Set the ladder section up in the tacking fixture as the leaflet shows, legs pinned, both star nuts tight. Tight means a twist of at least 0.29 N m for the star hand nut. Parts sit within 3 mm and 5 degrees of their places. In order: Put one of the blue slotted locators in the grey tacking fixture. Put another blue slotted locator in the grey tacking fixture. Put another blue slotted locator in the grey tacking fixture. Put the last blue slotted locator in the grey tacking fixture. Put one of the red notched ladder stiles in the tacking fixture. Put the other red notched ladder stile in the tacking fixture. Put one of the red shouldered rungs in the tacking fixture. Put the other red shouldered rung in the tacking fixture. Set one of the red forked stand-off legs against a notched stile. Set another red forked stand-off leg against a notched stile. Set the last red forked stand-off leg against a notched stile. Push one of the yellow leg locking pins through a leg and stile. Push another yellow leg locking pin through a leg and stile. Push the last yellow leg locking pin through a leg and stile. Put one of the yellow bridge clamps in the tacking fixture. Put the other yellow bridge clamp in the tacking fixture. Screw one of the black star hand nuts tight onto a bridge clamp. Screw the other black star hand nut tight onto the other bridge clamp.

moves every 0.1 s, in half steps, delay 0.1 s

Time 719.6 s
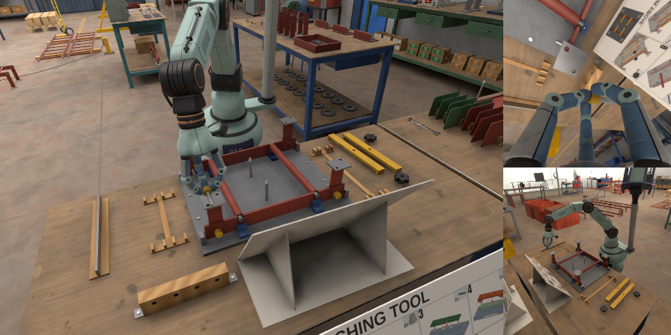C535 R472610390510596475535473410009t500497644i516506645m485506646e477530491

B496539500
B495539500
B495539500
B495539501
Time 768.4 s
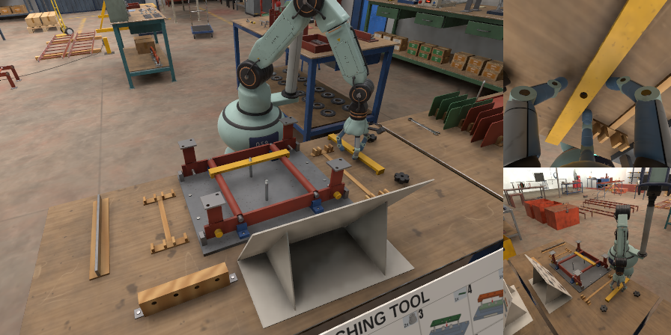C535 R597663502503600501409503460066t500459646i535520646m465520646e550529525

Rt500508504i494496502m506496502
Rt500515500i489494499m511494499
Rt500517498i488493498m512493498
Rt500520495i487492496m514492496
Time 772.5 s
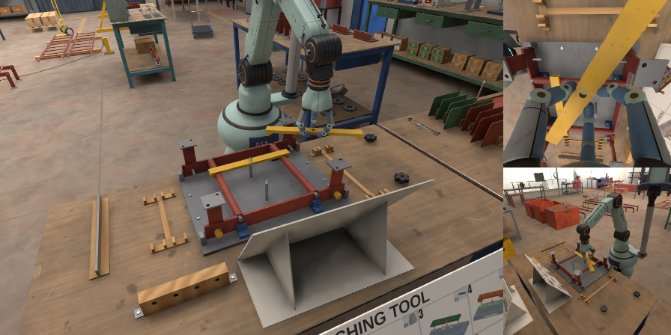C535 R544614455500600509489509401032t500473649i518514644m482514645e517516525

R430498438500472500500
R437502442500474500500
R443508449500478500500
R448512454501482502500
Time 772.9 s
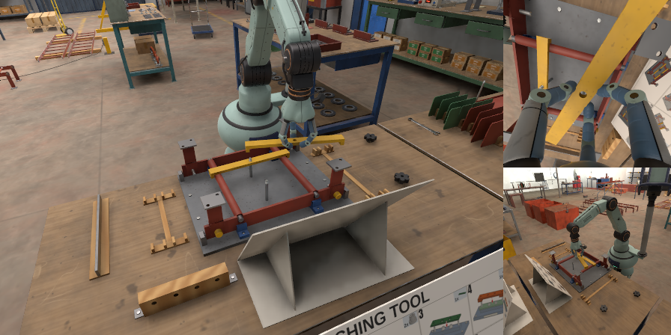C535 R528615442500600509511509401032t500474649i518514644m482514645e513520516

R452518459501482502500
R455524462500484500500
R460534465498486501500
R465544470498486501500
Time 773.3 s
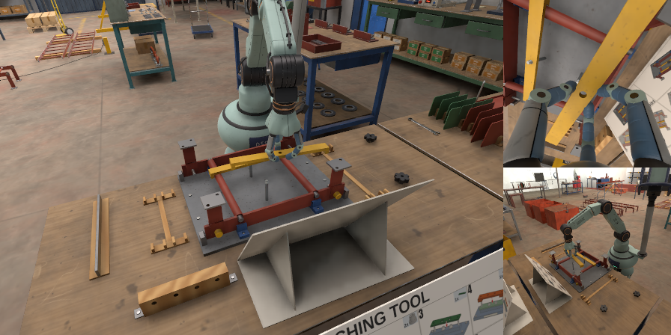C535 R517620432498600510524510404032t500473649i518514644m482514645e511526507

R475550478500488500500
R484548488500490500500
R492538494500492500500
R498528499500494500500
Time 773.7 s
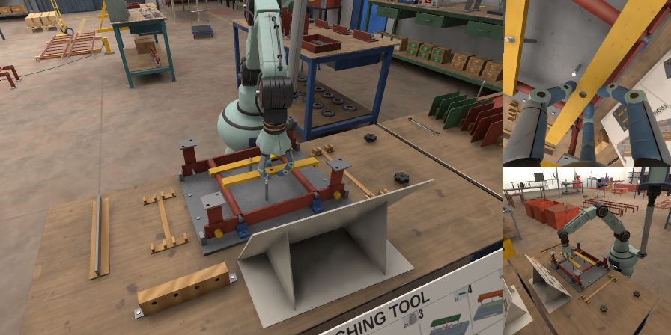C535 R511631427498600509534509406032t500473649i518514644m482514645e509532500

R500520500
R501512502
hold
hold
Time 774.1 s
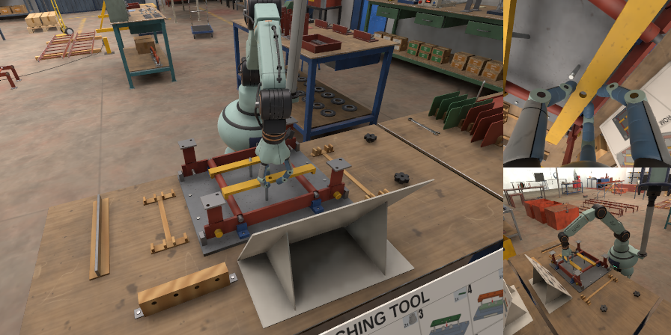C535 R511637426498600509536509407032t500473649i518514644m482514645e509534498

hold
hold
R494500516502500501500
R489506530504500501500
R488510532506498500500
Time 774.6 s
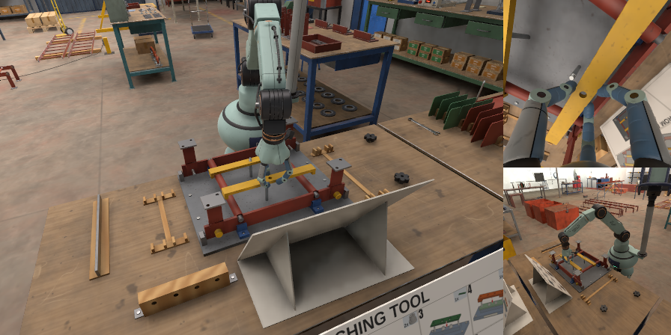C535 R510637428497600510536510407032t500474649i518514644m482514645e509533499

R491512527507498502500
R496516516
R499518504
R500516500
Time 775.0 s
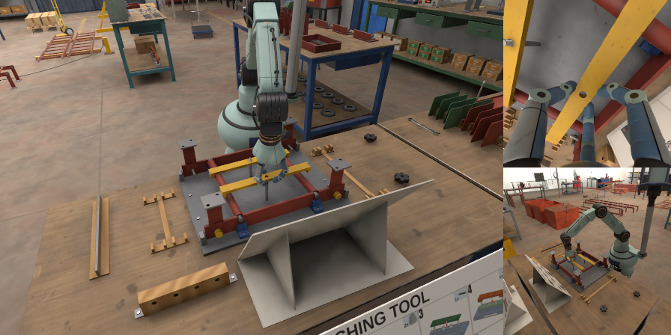C535 R508641433496599513537513408032t500474649i518514644m482514645e508533499

R500516500
R500516500
R501514502
R501506502
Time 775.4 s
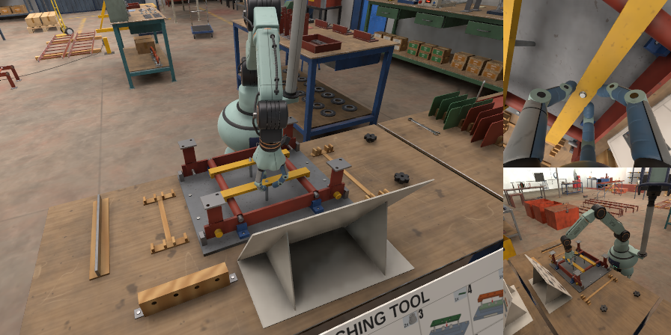C535 R508646433496599513537514408032t500474649i518514644m482514645e508535497

hold
R500496500
hold
R500500500t500514495i496494497m505493497
Rt500505499i499497499m501497499
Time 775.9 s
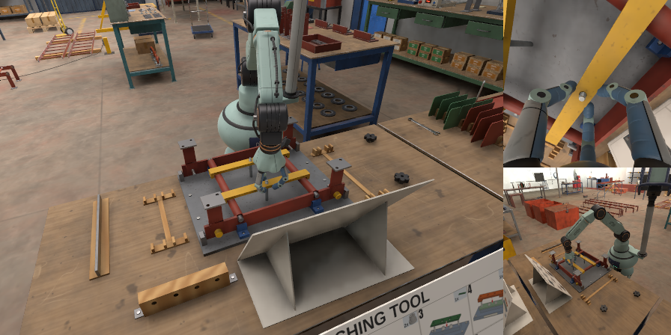C535 R508647433496599513537514408032t500473649i518514644m482514644e508535497

Rt500499500i501501500m499501500
Rt500497500i503501501m497501501
Rt500495499i505502500m495502500
Rt500483497i519508502m482508502
Rt500486497i522509501m479509501
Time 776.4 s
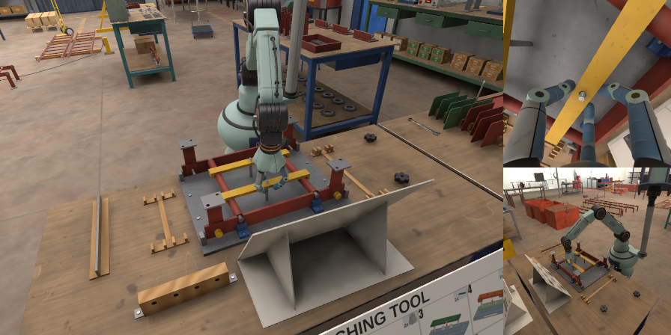C535 R508647433496599513537514408038t500470650i520516644m480515645e508535497

Rt500492498i514505502m486505502
Rt500500499i503500501m497500500
Rt500503500
Ri497498500m503498500
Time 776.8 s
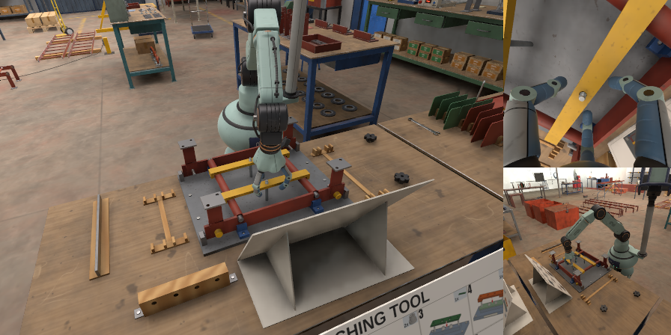C535 R508647433496599513537514408070t500458647i537522646m463522647e508535497

hold
hold
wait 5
R500480500t500498500i502500500m498501500
R500456500
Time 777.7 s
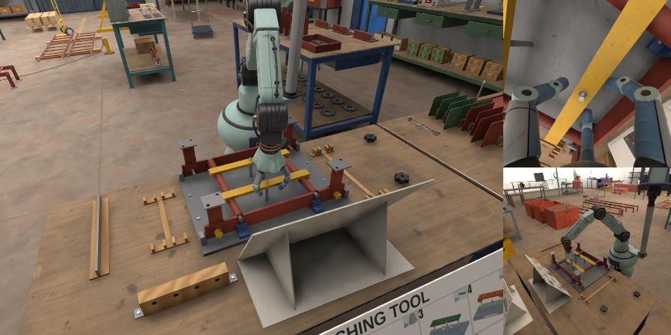C535 R508647433496599513537514408064t500460647i535520646m466520647e508535497

R505440503
R511434503498502501500
R524436504
R533442506500502500500
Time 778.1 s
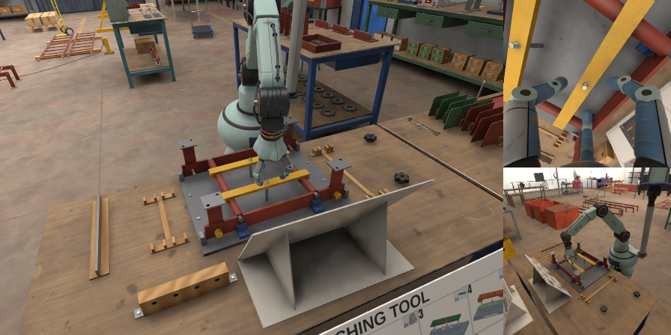C535 R509635434496599512536513408067t500458647i536520646m464521646e509530502

R537458507500502500500
R539470506
R552474509499502498500
R572474514498504499500
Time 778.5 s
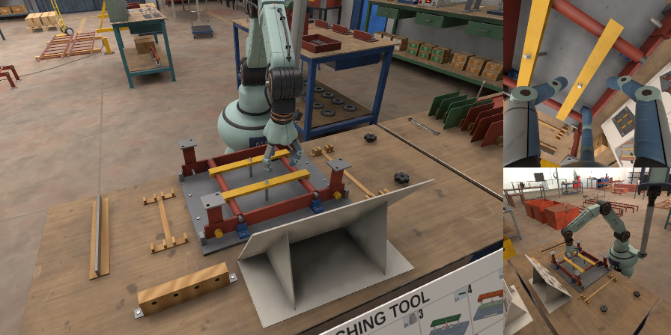C535 R517625435496599512535513407068t500458647i536520646m464521646e511527506

R587480516
R598486518498504499500
R602494518498504499500
R600498519498504499500
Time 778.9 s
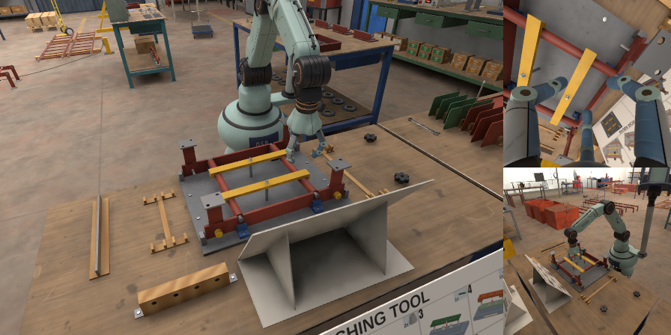C535 R536621438497599510532511406068t500458647i536520646m464521646e518525510

R602500518498506499500
R602500518496506499500
R602500518495504497500
R602500518497504497500
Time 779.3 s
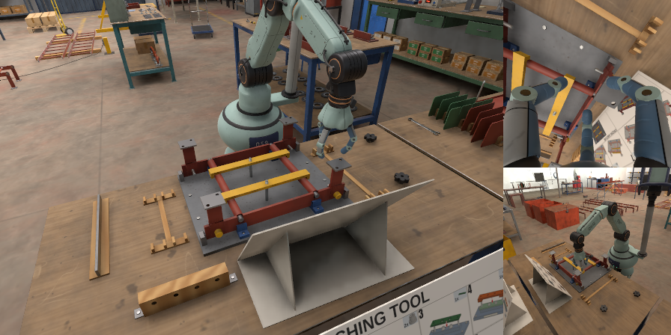C535 R561621443497600507528508404068t500458647i536520646m464521646e528527511

R602500518498504499500
R602500518496504499500
R600500519495506497500
R600500519497506497500
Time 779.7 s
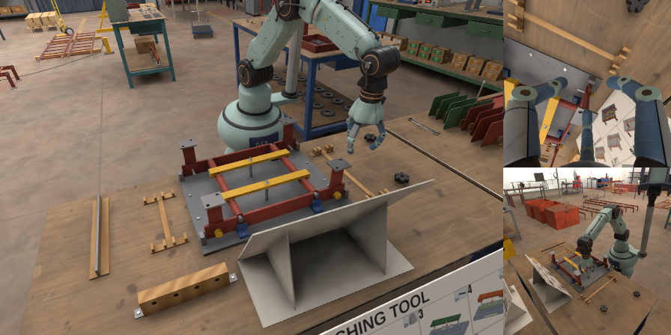C535 R581621446497600505526506404068t500458647i536520646m464521646e536530511

R602504518497504497500
R600510519498504499500
R591520517498504499500
R585530515497504497500
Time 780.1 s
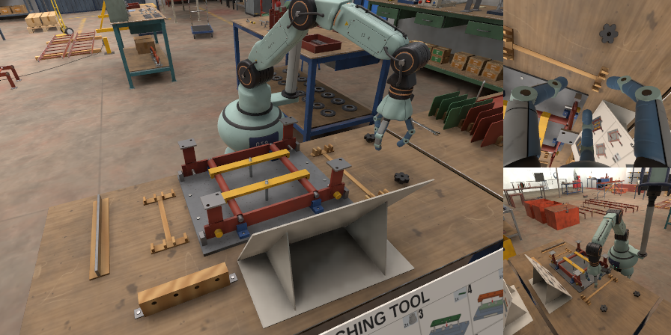C535 R604621451498600503522504403068t500458647i536520646m464521646e547537511

R571538512497504497500
R561546511
R548556508498502499500
R536562505498502499500
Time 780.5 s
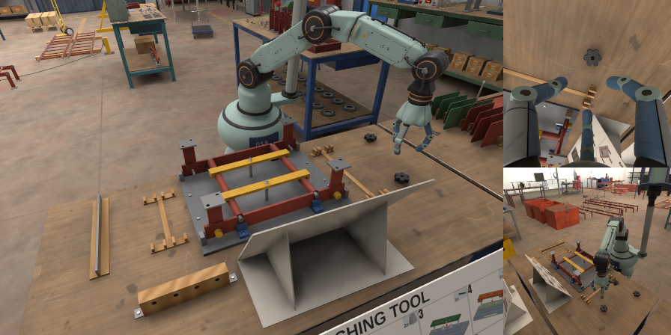C535 R620630454499600502519502402068t500458647i536520646m464521646e557548509

R526572505498502499500
R518580504498502499500
R509570502
R504550501
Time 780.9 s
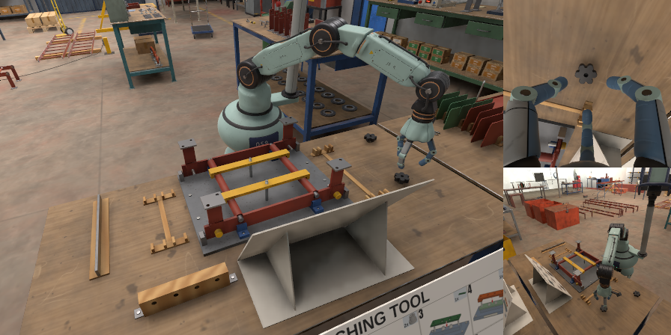C535 R626645455499600500518500402068t500458647i536520646m464521646e563557508

R500524500
hold
R499500498
hold
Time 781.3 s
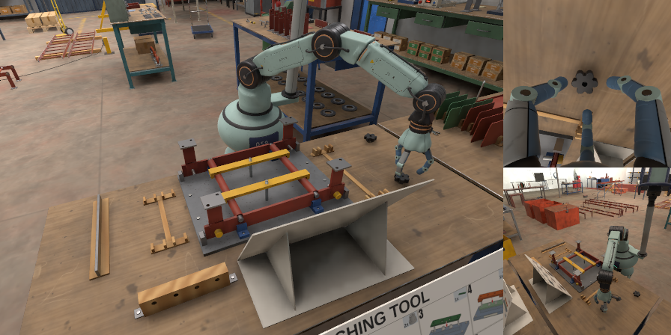C535 R627652455500600500518500402068t500458647i536520646m464521646e564559507

R500504500t500506500i496498500m504497500
R500518506499500498500
R498536509i496498500
R498542507501502498500t500506500i496498500m504498500
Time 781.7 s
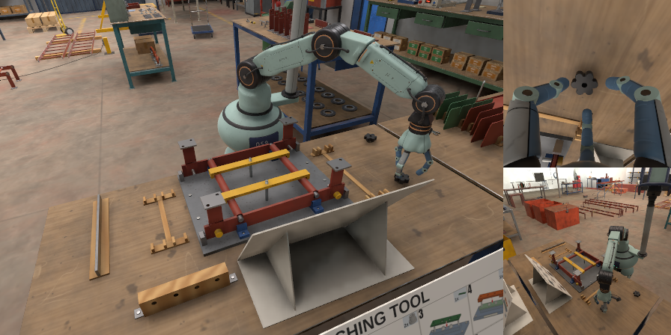C535 R627654455500600500518500402061t500462647i534519646m466519647e564559507

R499540502t500506500i496498500m504498500
R500524500500500500500t500506500i496498500m504498500
Rt500506500i496498500m504498500
Rt500506500i496498500m504498500
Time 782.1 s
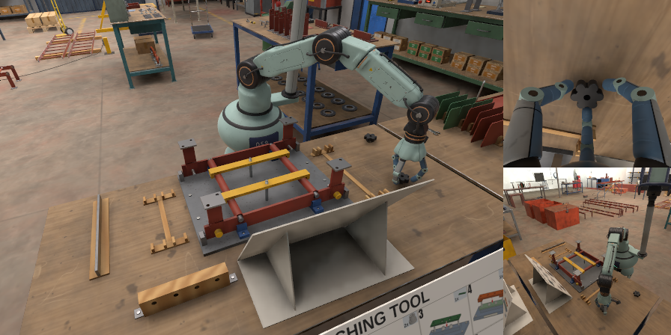C535 R626662456501600500517500401049t500470647i529517646m471517647e565562506

Rt500506500i496498500m504498500
Rt500506500i496498500m504498500
Rt500506500i496498500m504498500
Rt500501499i499499500m500499500
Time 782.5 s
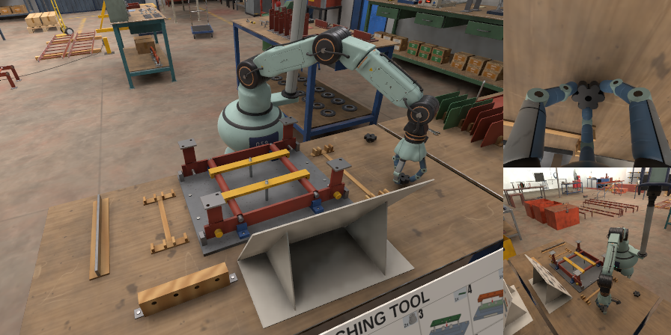C535 R626662456501600500517500401040t500476647i526515647m475515647e565562506

Rt500507497i493495497m508495497
Rt500513494i485491493m515490493
Rt500518492i479488490m521487490
hold
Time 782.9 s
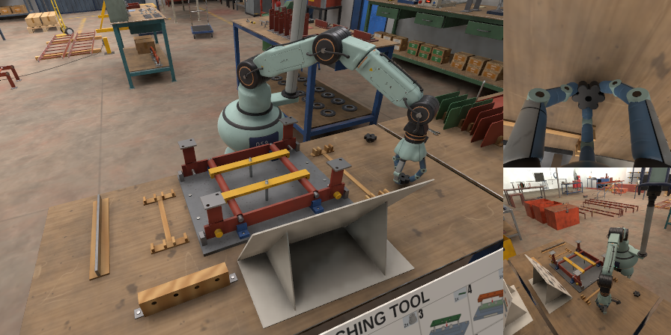C535 R626662456501600500517500401037t500477647i524514646m476514646e565562506

Ri482488492
hold
hold
R500476500
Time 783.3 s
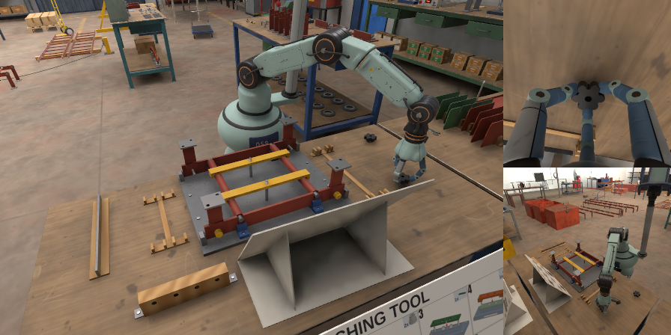C535 R626662456501600500517500401035t500477646i523514646m477514646e565562506

R500448500
R498422501500498500500
R496408499
R489410499500498500500
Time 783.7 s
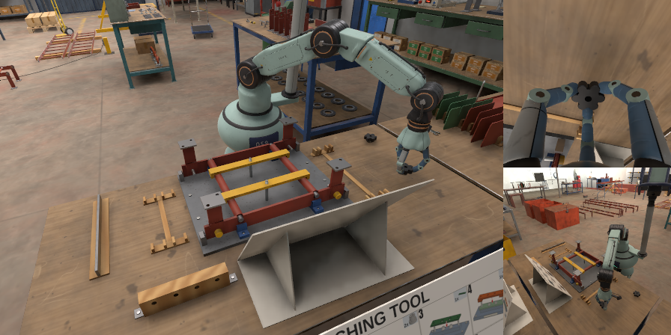C535 R626649456501600500518500402035t500477646i523514646m477514646e563557508

R483424498
R482446496501498502500
R485466498
R480466495
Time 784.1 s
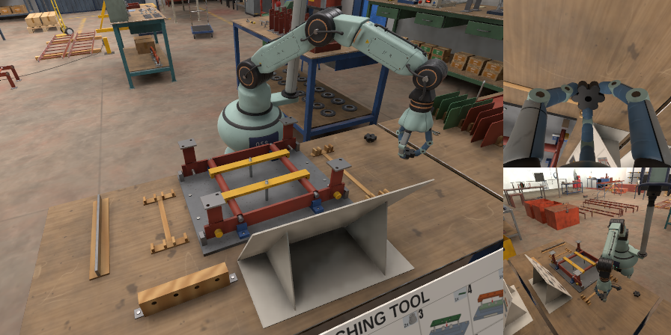C535 R623634455501600500519500402035t500477646i523514646m477514646e559549510

R469458494500498500500
R452452492500496500500i483487491m518487491
R435454490
R420462486501496502500
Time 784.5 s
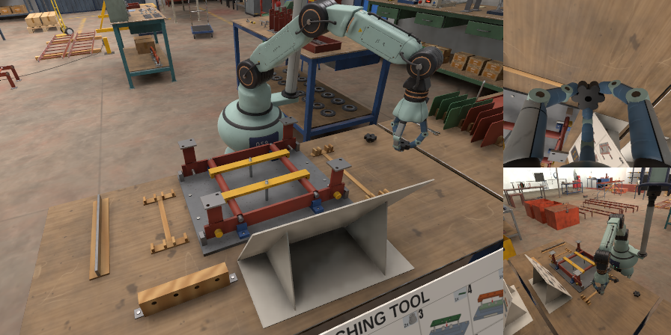C535 R615625454501600500521500402035t500477646i523514646m477514646e554542511

R409472483
R400482481500496500500
R396492482500494500500
R394498483501494502500
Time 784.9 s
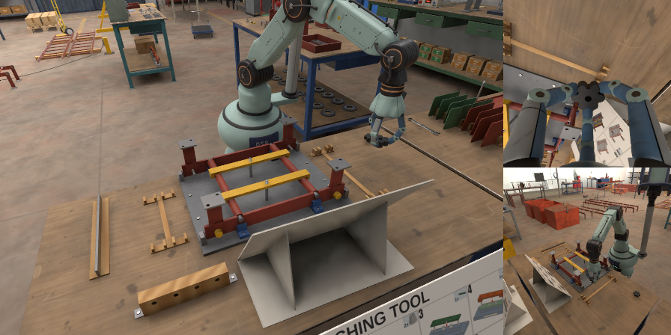C535 R594619450502600500524499403035t500477646i523514646m477514646e541531514

R393498481501496502500
R393498481501496502500
R393500481501496502500
R393500481501494502500m517486491
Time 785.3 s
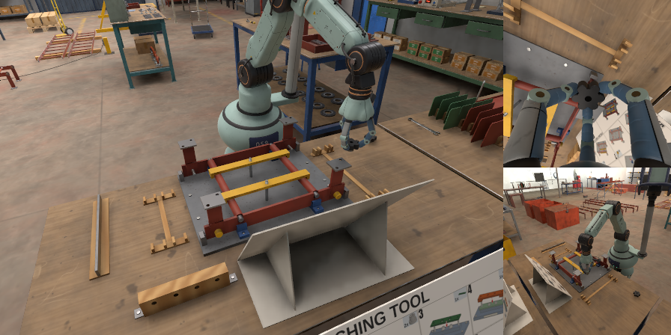C535 R570619446501600500528499404035t500477646i523514646m477514646e530524516

R393500481501494502500
R393500481501496502500
R393500481501496502500
R393500481501496502500
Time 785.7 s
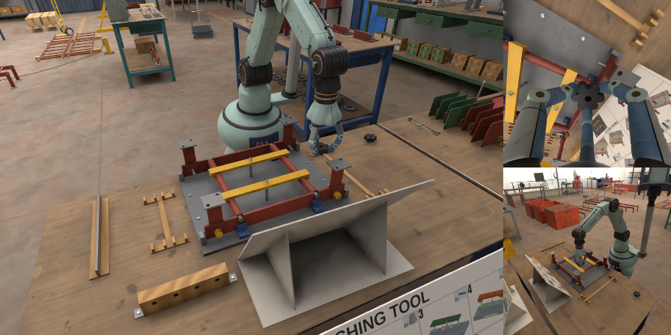C535 R546620442501600500531500405035t500477646i523514646m477514646e520521517

R393502481501496502500
R393508481
R395514480501498502500
R409526483499496502500
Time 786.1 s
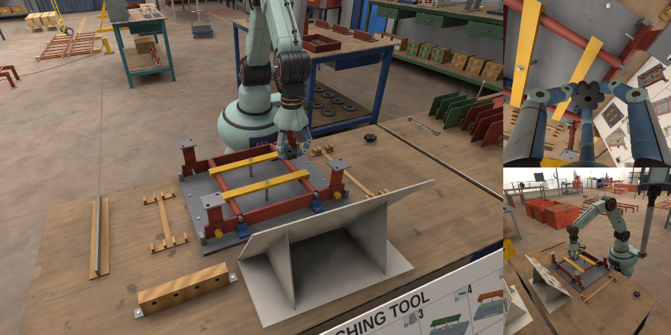C535 R522621438501600500534500406035t500477646i523514646m477514646e512520516

R424534485
R452532492
R476530496
R494524500500500500500
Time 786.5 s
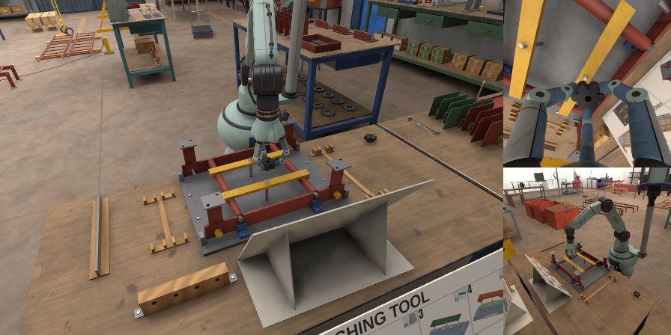C535 R508628435500600500535500406035t500477646i523514646m477514646e507522512

R500518500
R500510500
hold
hold
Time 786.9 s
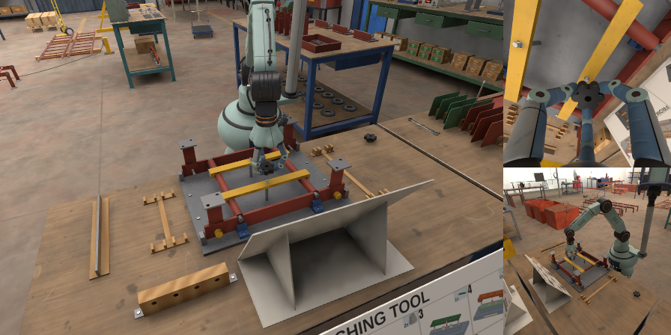C535 R507631435501600500535500406035t500477646i523514646m477514646e507523510

R501514502500496500500
R499528504
R499530504502496499500
R499524502i483487492m516485491
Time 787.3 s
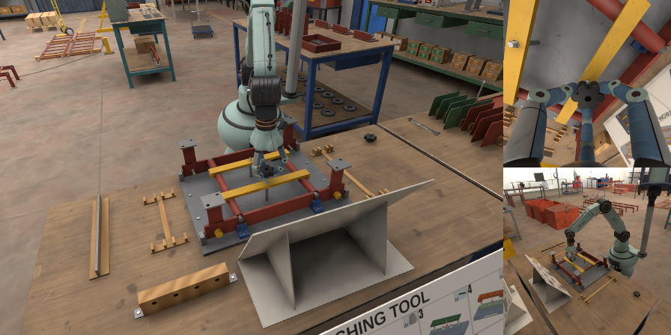C535 R507635436501600500537500407035t500477646i523514646m477514646e507524509

R500520500500498500500
R500518500
R500510500500504500500
R500502500500510500500
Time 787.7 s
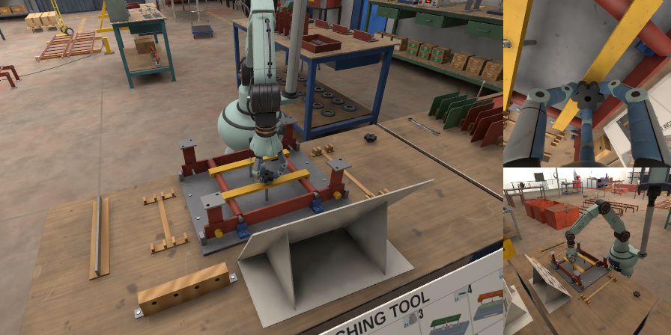C535 R507639436501600501538500408035t500477647i523513646m477513646e507526507

R500502500500520500500
R500502500500532500500i484486491m517486491
R501502502500536500500
R502502501500538500500
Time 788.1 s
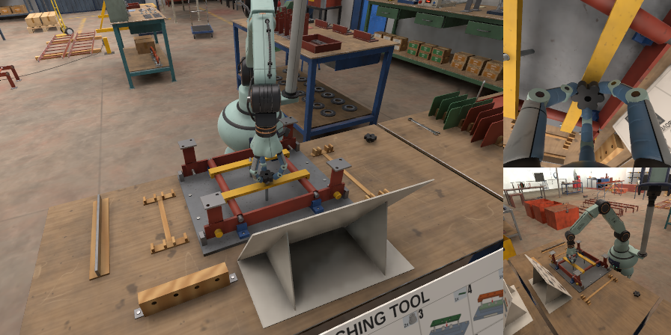C535 R507639436501600501521500402035t500477647i523513646m477513646e507526506

R502502499500540500500
R500502500500540500500
R501502502500538500500
R502502501500538500500
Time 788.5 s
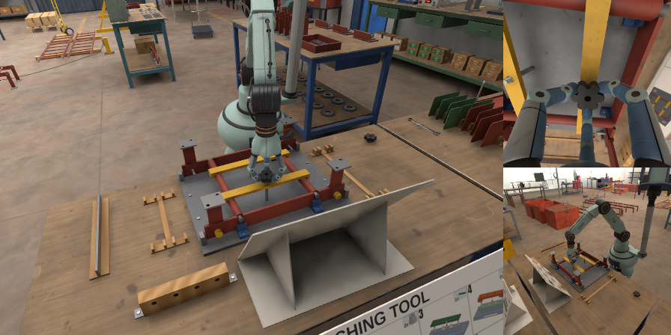C535 R507639435501600500492500400035t500477647i523513646m477513646e507526506

R502502499500538500500
R502502499500538500500
R502502501500532500500
R501502502500524500500
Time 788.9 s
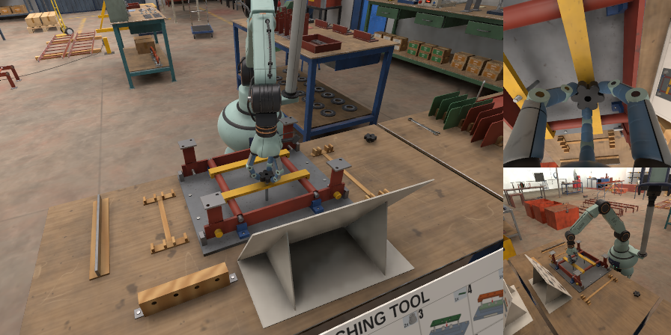C535 R508639435501600500462501407035t500477647i523513646m477513646e507526507

hold
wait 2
R500502500t500509496i492493496m508492496
R499500498t500501500i499500500m501500500
R501500496t500498500i502501500m498501500
